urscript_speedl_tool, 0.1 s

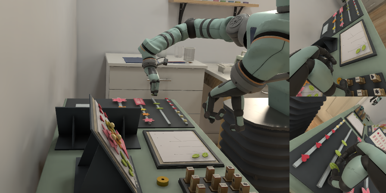R 54 321 1213, 0 100 0, 16 0 -99, 4, tips 15 27 90, 16 50 91, 5 37 57. L 169 218 595, 0 100 0, 61 0 -79, 25, tips 13 -13 91, 13 -65 92, 6 -36 63. Base. Camera 1152, 1 26 97, 100 -5 0

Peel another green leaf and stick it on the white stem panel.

speedl(in_tool([0.017, 0.122, -0.035, 0.00, 0.01, 0.35]), a=5) # right
rq_move(252) # right
set_thumb([0.000, 0.000, 0.000]) # right
set_index([0.000, 0.000, 0.000]) # right
set_middle([0.000, 0.000, 0.000]) # right
speedl(in_tool([0.002, -0.003, -0.001, 0.00, 0.00, 0.00]), a=5) # left
rq_move(174) # left
set_thumb([0.000, 0.000, 0.000]) # left
set_index([0.000, 0.000, 0.000]) # left
set_middle([0.000, 0.000, 0.000]) # left
set_base([0.000, 0.000, 0.00])
